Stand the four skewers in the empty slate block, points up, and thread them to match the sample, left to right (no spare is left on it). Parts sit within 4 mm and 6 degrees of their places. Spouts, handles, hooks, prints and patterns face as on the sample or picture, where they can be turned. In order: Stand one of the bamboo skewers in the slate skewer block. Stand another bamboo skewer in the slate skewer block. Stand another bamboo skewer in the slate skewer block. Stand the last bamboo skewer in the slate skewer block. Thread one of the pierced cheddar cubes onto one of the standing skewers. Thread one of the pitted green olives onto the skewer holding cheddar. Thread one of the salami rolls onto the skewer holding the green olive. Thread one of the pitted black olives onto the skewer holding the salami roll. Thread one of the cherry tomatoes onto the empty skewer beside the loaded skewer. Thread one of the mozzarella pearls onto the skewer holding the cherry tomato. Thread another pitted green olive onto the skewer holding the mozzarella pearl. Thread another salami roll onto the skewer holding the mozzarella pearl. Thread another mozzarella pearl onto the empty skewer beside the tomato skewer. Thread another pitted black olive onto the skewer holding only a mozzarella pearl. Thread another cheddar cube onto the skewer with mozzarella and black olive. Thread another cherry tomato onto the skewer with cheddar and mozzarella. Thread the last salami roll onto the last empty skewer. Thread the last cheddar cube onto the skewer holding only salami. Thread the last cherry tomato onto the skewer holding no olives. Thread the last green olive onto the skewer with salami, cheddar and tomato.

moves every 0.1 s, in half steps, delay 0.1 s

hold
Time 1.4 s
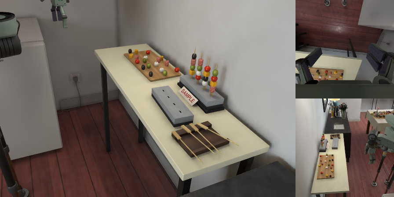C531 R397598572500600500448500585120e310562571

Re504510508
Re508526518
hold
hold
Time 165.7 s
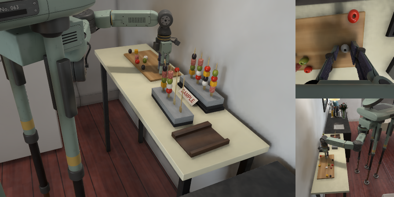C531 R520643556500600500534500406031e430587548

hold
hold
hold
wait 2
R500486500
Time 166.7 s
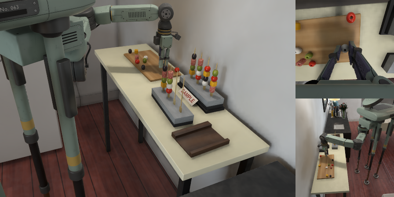C531 R520631554500600500534500406022e431580547

R503398463
R502406448
R502414435
R505430423
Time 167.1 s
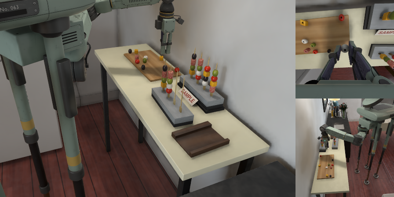C531 R521611544500600500534500406022e433569544

R507438411
R507452405
R506462400
R505474398
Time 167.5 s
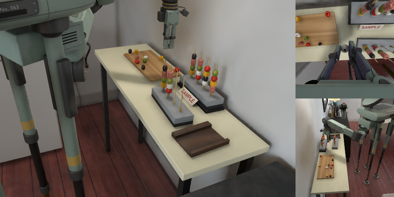C531 R522600523500600501534501406022e437561540

R507482394
R507486394
R507486394e550496492
R507486392e562508495
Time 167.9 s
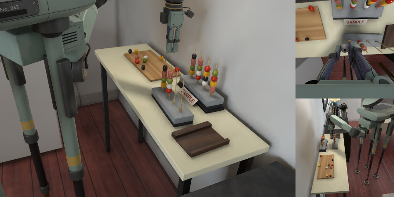C531 R524596500500600501534501406022e445556537

R507488394e559494485
R505488398e560492481
R505488404e566500482
R506492432e550500484
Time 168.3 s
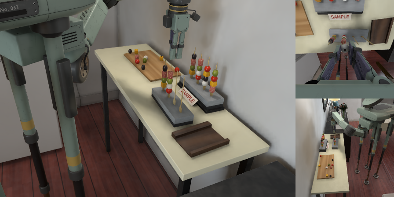C531 R525593478500600501534501406022e458555534

R504496459
R501496479
hold
R501500498
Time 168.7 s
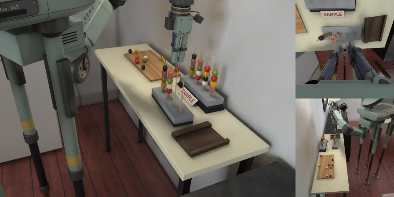C531 R526592472500600500534500406022e462554532

hold
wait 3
R505508498
R510518497
R511526498
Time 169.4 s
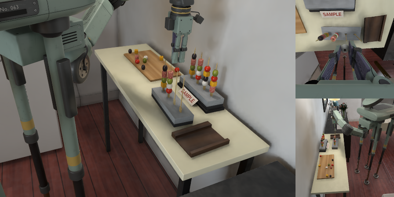C531 R527594472500600500534500406022e463555532

R511530498
R507528498
R503524499
R500518500
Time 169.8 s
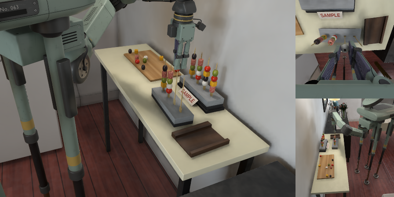C531 R529600472500600500534500406022e464557532

R500514500500500500507
R500510500
hold
hold
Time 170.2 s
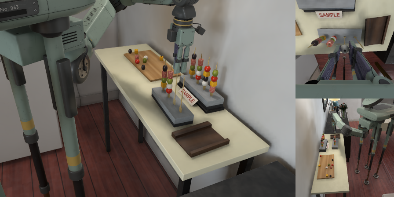C531 R528602471500600500534500406029e464558533

R500496500
R496486499
R492476497
R492474497
